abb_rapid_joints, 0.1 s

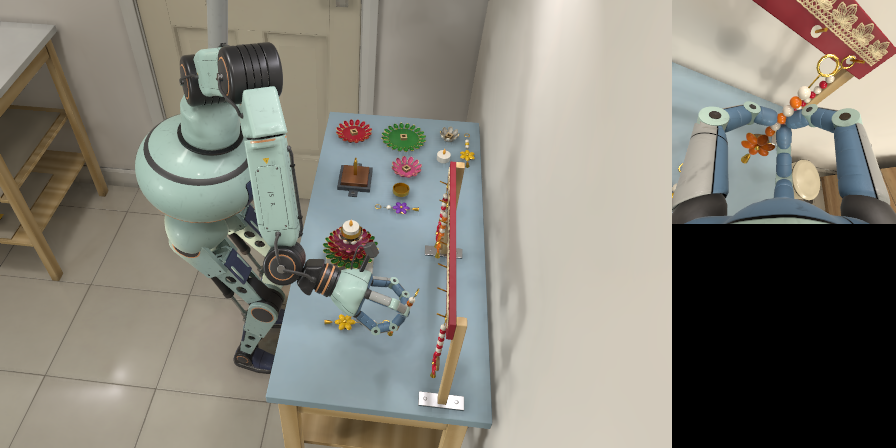R joints 57 47 94 -65 -59 123, 506 -476 178, 95 -8 -31, -7 -100 4, 9, tips 0 -17 133, 9 5 132, -10 5 131. Torso joints 273. Base. Camera 507 -1154 1145, -14 67 -73, 98 19 -1
MoveAbsJ [56.6,47.2,94.3,-64.7,-59.0,123.1], vmax, fine, tool0;
g_MoveTo 9.2;
Set_thumb [0.0,-16.5,132.7];
Set_index [8.8,5.4,131.7];
Set_middle [-9.6,5.4,131.4];
Set_torso [272.9];
Set_base [0.0,0.0,0.0];

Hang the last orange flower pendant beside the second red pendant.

MoveAbsJ [57.0,51.0,87.6,-68.7,-66.7,126.4], vmax, fine, tool0;
g_MoveTo 0.0;
Set_thumb [0.0,-13.2,130.4];
Set_index [7.4,2.4,130.3];
Set_middle [-8.6,4.0,130.7];
